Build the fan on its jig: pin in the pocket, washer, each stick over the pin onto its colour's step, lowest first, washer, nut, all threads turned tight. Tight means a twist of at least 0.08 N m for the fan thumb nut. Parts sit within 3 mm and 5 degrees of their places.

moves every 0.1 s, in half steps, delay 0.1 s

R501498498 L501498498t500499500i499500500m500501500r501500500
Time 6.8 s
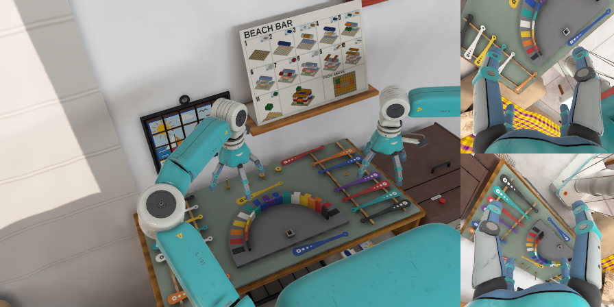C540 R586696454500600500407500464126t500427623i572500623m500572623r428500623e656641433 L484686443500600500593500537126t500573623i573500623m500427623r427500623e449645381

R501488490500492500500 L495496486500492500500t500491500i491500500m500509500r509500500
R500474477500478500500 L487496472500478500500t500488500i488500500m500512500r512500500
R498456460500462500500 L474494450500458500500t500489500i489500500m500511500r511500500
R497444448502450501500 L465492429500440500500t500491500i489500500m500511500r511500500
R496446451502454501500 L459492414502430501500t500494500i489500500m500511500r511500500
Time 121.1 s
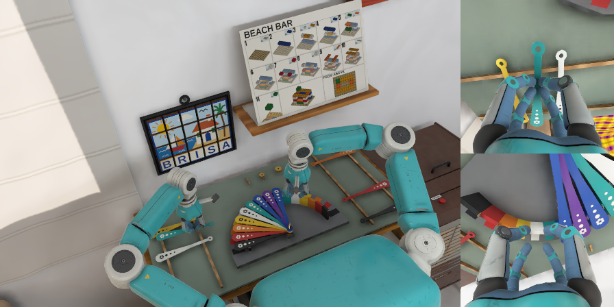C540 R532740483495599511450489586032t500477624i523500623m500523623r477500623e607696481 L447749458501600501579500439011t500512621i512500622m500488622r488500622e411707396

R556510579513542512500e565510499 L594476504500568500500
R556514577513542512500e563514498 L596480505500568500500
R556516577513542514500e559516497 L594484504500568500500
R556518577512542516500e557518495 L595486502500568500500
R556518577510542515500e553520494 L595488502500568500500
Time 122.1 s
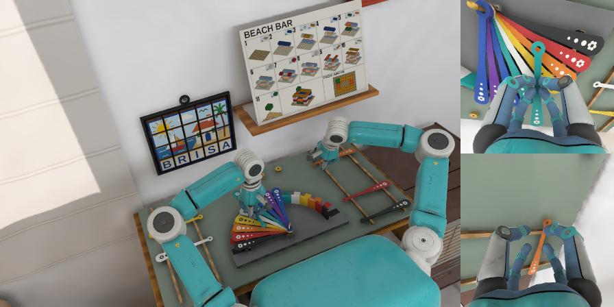C540 R560750527485592537530469590032t500477624i523500623m500523623r477500623e635705478 L498742462501600500463501407011t500512621i512500622m500488622r488500622e439704424

R530510543505522512500 L584488502500560500500
R519506528502514507500 L574490501502552501500
R509502513501506504500 L555492502502540501500e547494517
L537494502500526500500
R501496498 L517496498500512500500
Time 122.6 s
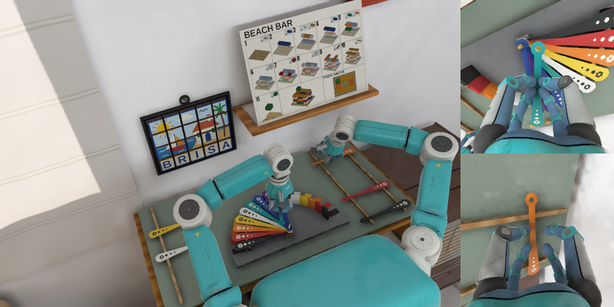C540 R565752535484590540543470585032t500477624i523500623m500523623r477500623e638707478 L516740463500600500428500431011t500512621i512500622m500488622r488500622e453703430

L505496497501504498500
L501496498
hold
hold
L511500497
L523500498499498502500
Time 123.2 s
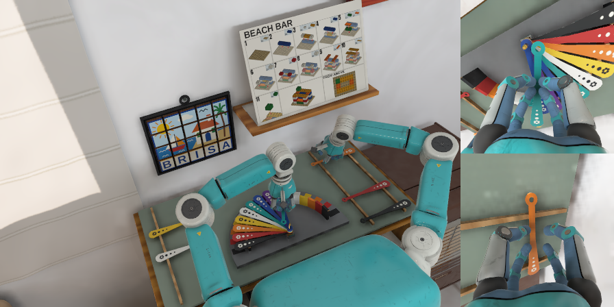C540 R565752535484590540542470585032t500477624i523500623m500523623r477500623e638707478 L517740463501600500426501432011t500512621i512500622m500488622r488500622e454703431

L525500498
L517500498498498501500
L509504498
L505504497500500500500
L501506498
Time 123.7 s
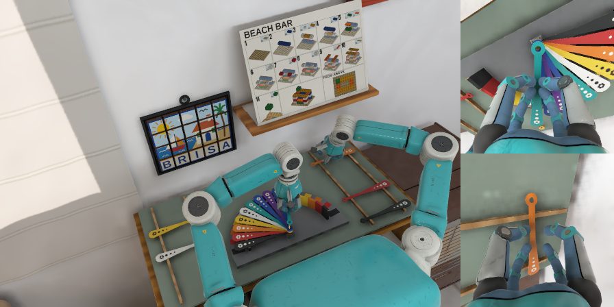C540 R565752535484590540542470585032t500477624i523500623m500523623r477500623e638707478 L521741463500600499427499431011t500512621i512500622m500488622r488500622e458704432

L501510498
L501516498
L501520498
L501516498
L500512500
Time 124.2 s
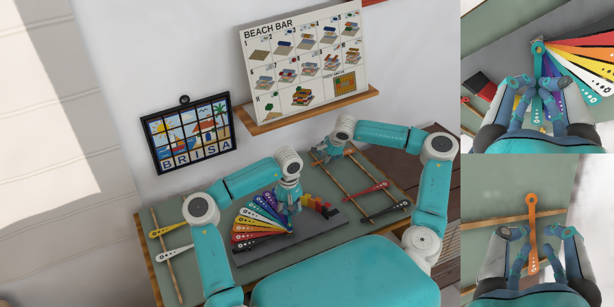C540 R565752535484590540542470585032t500477624i523500623m500523623r477500623e638707478 L521745463500600499427499431010t500512621i512500621m500488622r487500622e457706433

hold
hold
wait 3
Lt500496498i493500496m500508495r508500495
Lt500502500i500500499m500500498r501500498
Lt500508502i508500502m500492501r493500501
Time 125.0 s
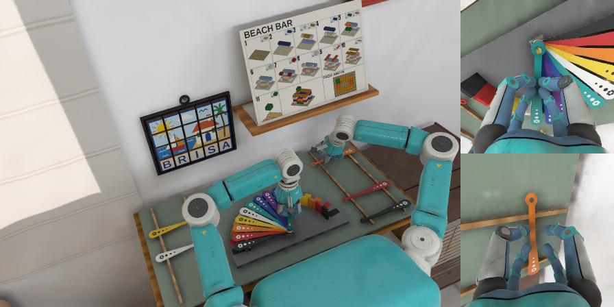C540 R565752535484590540542470585032t500477624i523500623m500523623r477500623e638707478 L521747463500600499427500432010t500512621i512500621m500488622r487500622e457706433

Lt500511502i511500502m500489502r490500502
Lt500510502i512500502m500488502r489500502
Lt500505501i507500501m500493501r493500501
L501496498m500497500r497500500
L501492498500498500500
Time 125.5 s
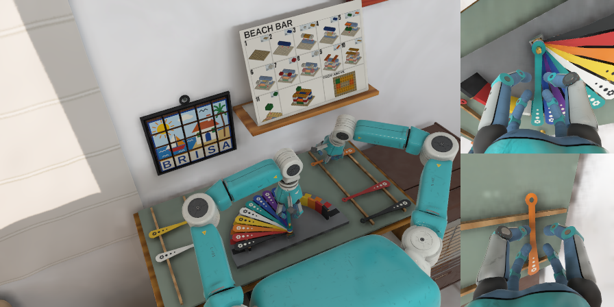C540 R565752535484590540542470585032t500477624i523500623m500523623r477500623e638707478 L521747463500600499427500432032t500523623i523500623m500477623r478500623e457706433

L497480497500492500500
L489470495500480500500
L475470493500458500500
L465478491500438500500
L461486490502430501500e464478478
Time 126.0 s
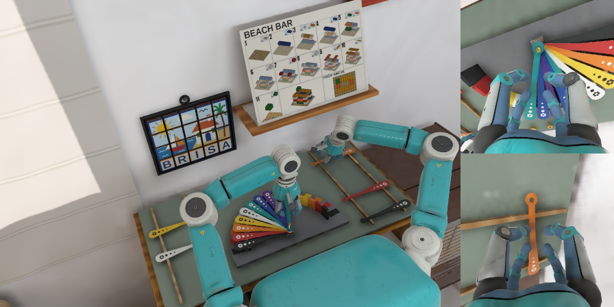C540 R565752535484590540542470585032t500477624i523500623m500523623r477500623e638707478 L517741462501600499445499417033t500523623i523500623m500477623r477500623e453703430

L459492489502426501500e464480478
L459496489500426500500e462486478
L459500489498426499500e464488478
L461500490500426500500
L461500490500426500500
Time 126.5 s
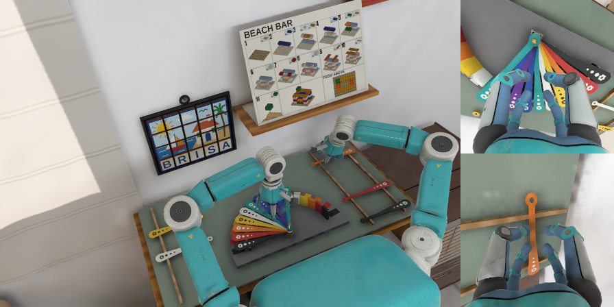C540 R565752535484590540542470585032t500477624i523500623m500523623r477500623e638707478 L506741460501600499511499401033t500523623i523500623m500477623r477500623e443698424

L459502489500426500500
L459504491500426500500
L459502489500426500500
L459502489500426500500e469486469
L461502490500426500500e471484468
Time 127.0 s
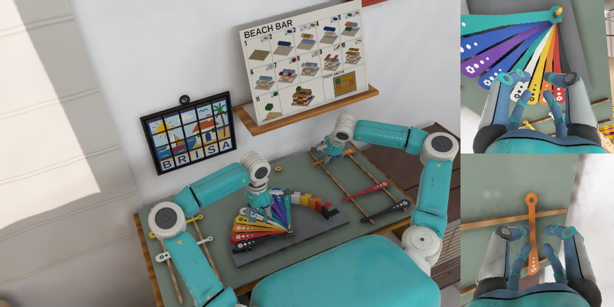C540 R565752535484590540542470585032t500477624i523500623m500523623r477500623e638707478 L495742457501600500572499430033t500523623i523500623m500477623r477500623e434696416

L461504490499426502500e475488471
L459504489499428502500e475490471
L459502491500428500500
L459502489500426500500
L461504490500426500500
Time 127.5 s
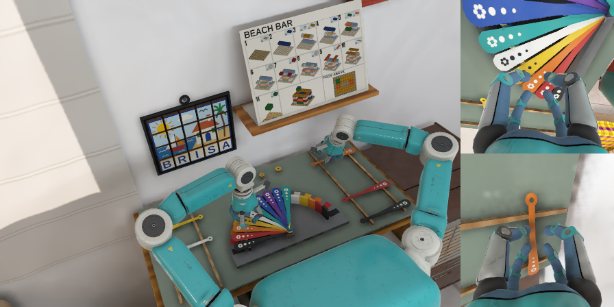C540 R565752535484590540542470585032t500477624i523500623m500523623r477500623e638707478 L484744455501600500600499492033t500523623i523500623m500477623r477500623e427693408

L461504490500426500500
L459504489500426500500e480490468
L459504491500426500500
L459504489500426500500
L459506489500426500500
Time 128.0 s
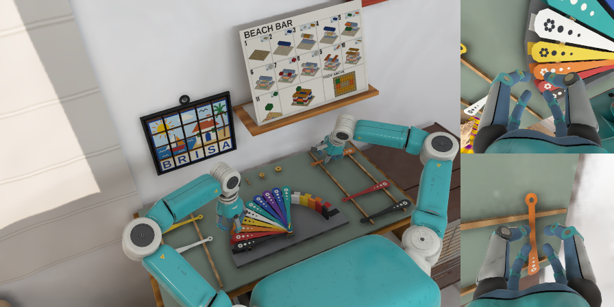C540 R565752535484590540542470585032t500477624i523500623m500523623r477500623e638707478 L473746452501600500581499558033t500523623i523500623m500477623r477500623e421692400

L461504492502426501500
L461504490500426500500
L459506489500426500500e487494470
L459508491499426502500
L461506492500428500500
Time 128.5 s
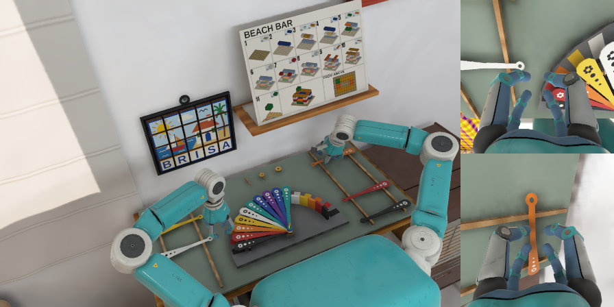C540 R565752535484590540542470585032t500477624i523500623m500523623r477500623e638707478 L462748450501600500525499597033t500523623i523500623m500477623r477500623e417691391

L459506489500428500500
L459508489500426500500
L461508490500426500500
L461508490500426500500e492498475
L459506489500426500500
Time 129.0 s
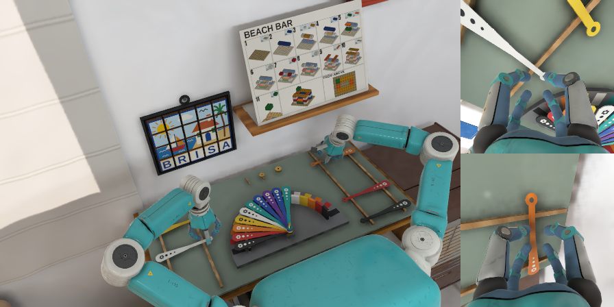C540 R565752535484590540542470585032t500477624i523500623m500523623r477500623e638707478 L451751447501600500458500591033t500523623i523500623m500477623r477500623e414692384

L461506492499428502500
L463506492499432502500
L467506491500438500500
L475502493500454500500
L485502496500470500500
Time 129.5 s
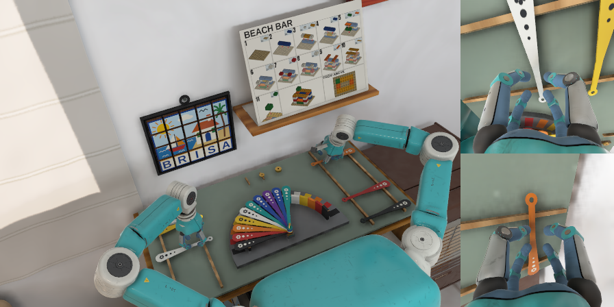C540 R565752535484590540542470585032t500477624i523500623m500523623r477500623e638707478 L441753445500600500413500548033t500523623i523500623m500477623r477500623e411693379

L493500496500486500500
L499498498500496500500
hold
hold
hold
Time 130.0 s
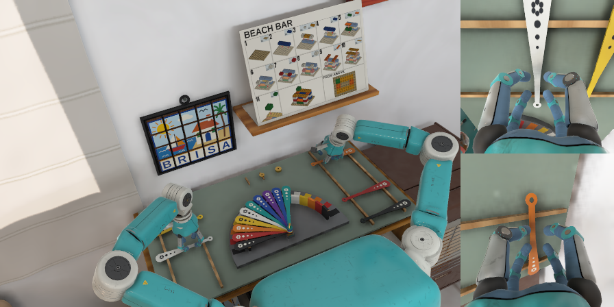C540 R565752535484590540542470585032t500477624i523500623m500523623r477500623e638707478 L439754445500600500408500540033t500523623i523500623m500477623r477500623e411693378

L501504498
L502512501
L502516501
L501514498
L501506498
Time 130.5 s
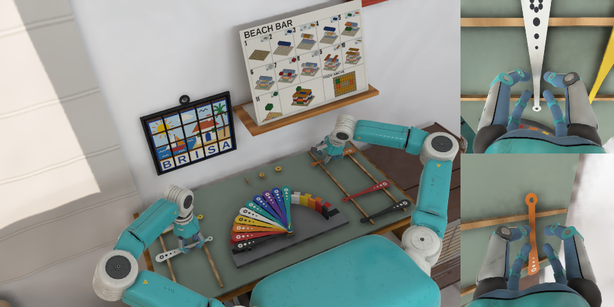C540 R565752535484590540542470585032t500477624i523500623m500523623r477500623e638707478 L440757445500600500408500540033t500523623i523500623m500477623r477500623e411694379

hold
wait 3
Lt500495500i492500500m500507500r508500500
L501498498500498500500i490500500m500510500r510500500
Lt500495500i495500500r505500500e504494501
Lt500495500i494500500m500505500r505500500
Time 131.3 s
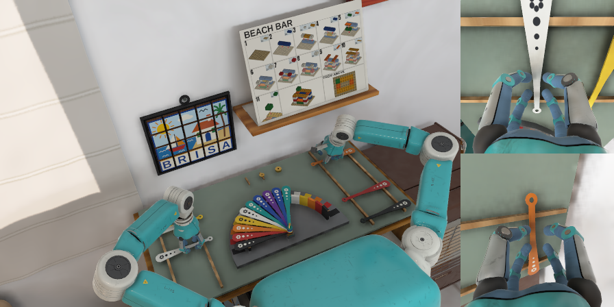C540 R565752535484590540542470585032t500477624i523500623m500523623r477500623e638707478 L440757445500600500408500539023t500519623i517500623m500482623r483500623e411694379

Lt500495500i499500500m500503500r501500500
Lt500499499i497500499m500502499r503500499
Lt500496497i492500496m500508496r508500496
L501496498t500493495i487500493m500513493r513500493
L501494498t500495498i492500496m500509496r509500496
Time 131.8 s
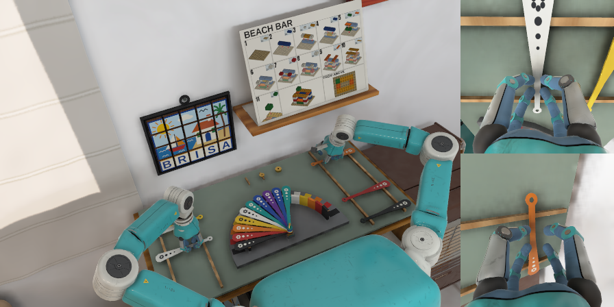C540 R565752535484590540542470585032t500477624i523500623m500523623r477500623e638707478 L440757445500600500408500539012t500514621i512500622m500488622r487500622e411694379

L501492498i494500497
L504480499502504501500t500496498i493500496m500508496r508500496
L510470501502510501500t500495498i492500496m500509496r510500495
L535462509500526500500t500494497i491500495m500510495r511500494
L563458519498546499500
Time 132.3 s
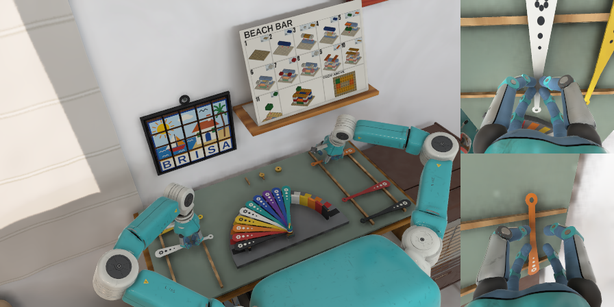C540 R565752535484590540542470585032t500477624i523500623m500523623r477500623e638707478 L443752446500600501412500548012t500514622i511500621m500488622r487500622e412692380

L583464524500562500500
L591472524501570498500
L595480525501572498500e544482561
L596484528501572498500
L597486526501574498500
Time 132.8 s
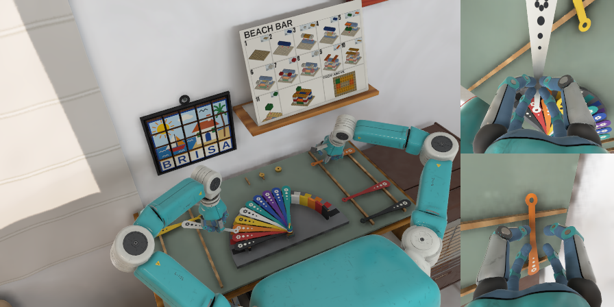C540 R565752535484590540542470585032t500477624i523500623m500523623r477500623e638707478 L467745454501600500458501591012t500514622i511500621m500488622r487500622e423687396

L597488526502574501500
L596488528502572501500
L596488528502572501500
L594488527501572498500e566502557
L597488526501572498500
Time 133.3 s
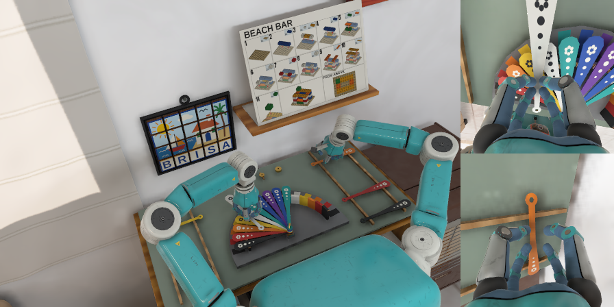C540 R565752535484590540542470585032t500477624i523500623m500523623r477500623e638707478 L493743462501600500525500597012t500514622i511500621m500488622r487500622e439688414

L597488526502574501500
L594490527502572501500
L588488526502568499500
L579488521502560499500
L558492515502544501500
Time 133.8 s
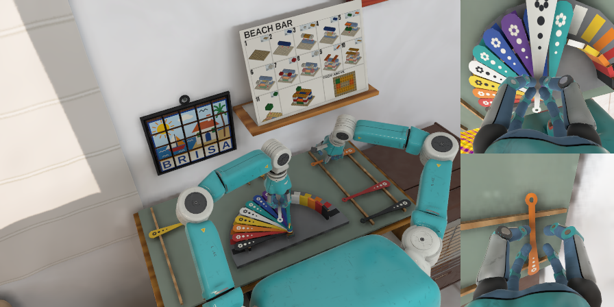C540 R565752535484590540542470585032t500477624i523500623m500523623r477500623e638707478 L517740469502600500578499562012t500514622i511500621m500488622r487500622e459691426

L539494510500530500500
L517496505500516500500
L504496499
hold
hold
hold
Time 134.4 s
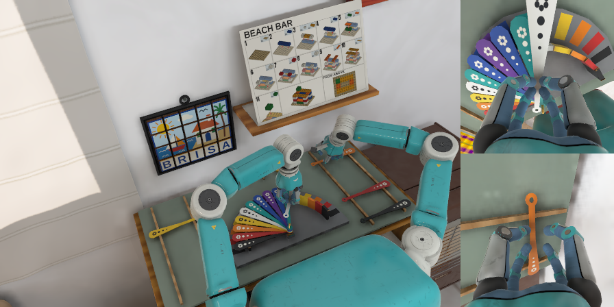C540 R565752535484590540542470585032t500477624i523500623m500523623r477500623e638707478 L522740471501600500586499550012t500514622i511500621m500488622r487500622e464692428

L503500482499496498500
L506502469495494497500
L506502469495494497500
L504504476495496497500
L502504486
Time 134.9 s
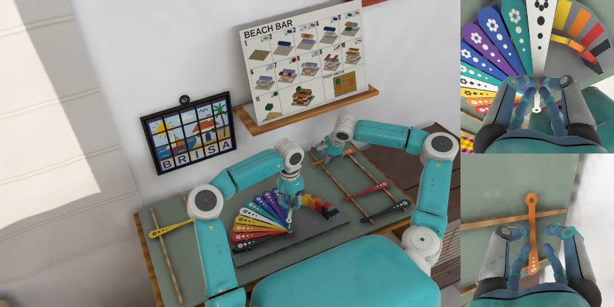C540 R565752535484590540542470585032t500477624i523500623m500523623r477500623e638707478 L524741465504600497584499554012t500514622i511500621m500488622r487500622e461692427

L502504494
L502506499
L501510498
L501512498
L501514498
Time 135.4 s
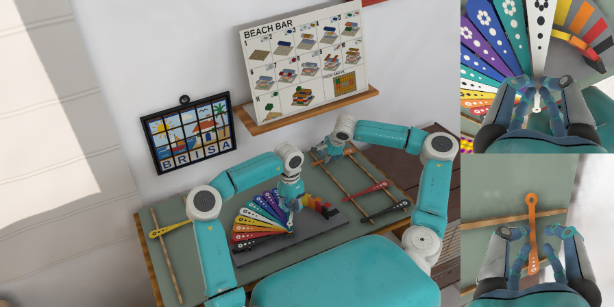C540 R565752535484590540542470585032t500477624i523500623m500523623r477500623e638707478 L524743465504600496584499554012t500514622i511500621m500488622r487500622e461693428

L500512500
L500508500
L501502498
hold
hold
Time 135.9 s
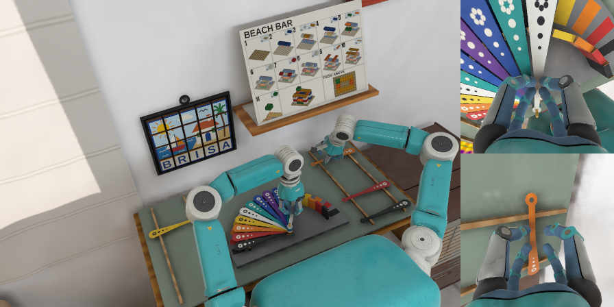C540 R565752535484590540542470585032t500477624i523500623m500523623r477500623e638707478 L524746465504600496584499554012t500514622i511500621m500488622r487500622e461694428

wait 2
Lt500496498i492500496m500508496r509500495
Lt500501500i500500499m500501499r502500498
Lt500507501i508500501m500492501r493500500
Lt500509502i511500502m500489502r490500501
Lt500510502i512500502m500488502r489500502
Lt500505501i507500501m500493501r494500501
L501496498t500501500m500497500
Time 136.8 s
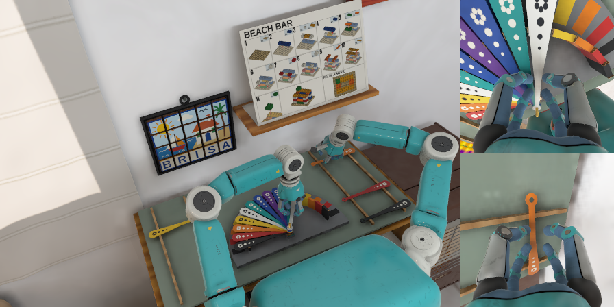C540 R565752535484590540542470585032t500477624i523500623m500523623r477500623e638707478 L524746465504600496584499554031t500523623i521500623m500479623r478500623e460694428

L499492498500498500500i501500500
L490480499500494500500
L477470500499484502500e488480484
L446474502499464502500
L417484503499444502500
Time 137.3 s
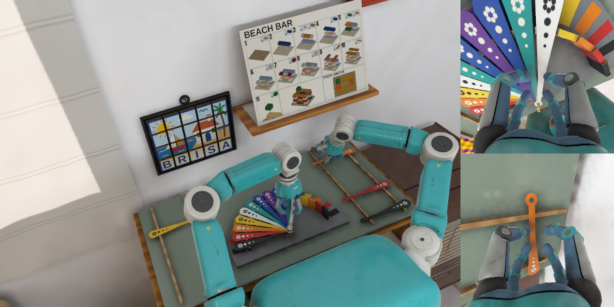C540 R565752535484590540542470585032t500477624i523500623m500523623r477500623e638708478 L520742465504600496579499561032t500523623i523500623m500477623r477500623e457691425

L400496504499434502500
L398502504499432504500
L398506504499430504500
L396510503499430504500
L396510503499432504500e447496459
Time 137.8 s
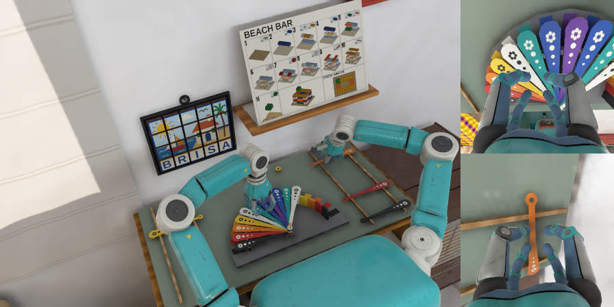C540 R565752535484590540542470585032t500477624i523500623m500523623r477500623e638708478 L493742466504600498528501596032t500523623i523500623m500477623r477500623e438690415

L397510506499432504500
L397510506501432502500
L397514506501430502500
L398516504499432504500
L400516504499432504500
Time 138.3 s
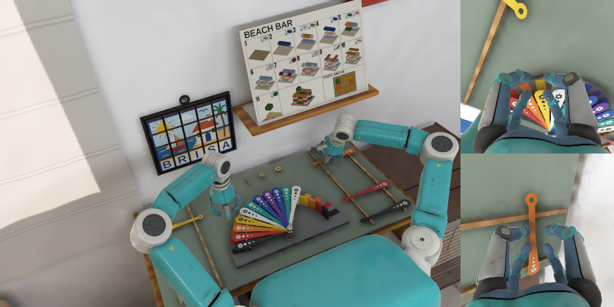C540 R565752535484590540542470585032t500477624i523500623m500523623r477500623e638707478 L464747467502600499464502593032t500523623i523500623m500477623r477500623e426691404

L397516506501432502500
L400516504501432502500e474508472
L408516504501438502500e482506481
L420512504501446502500
L439510502499458502500
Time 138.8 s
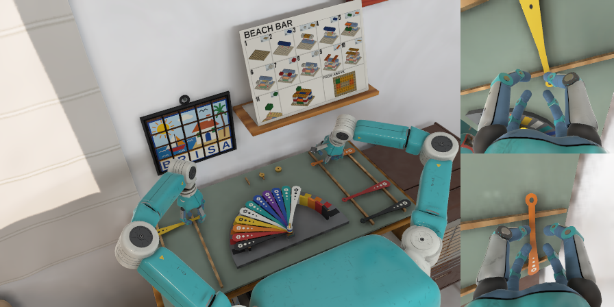C540 R565752535484590540542470585032t500477624i523500623m500523623r477500623e638708478 L437752468501600500417501555032t500523623i523500623m500477623r477500623e419694398

L460506502499472502500
L481500501
L494498498502496501500
hold
hold
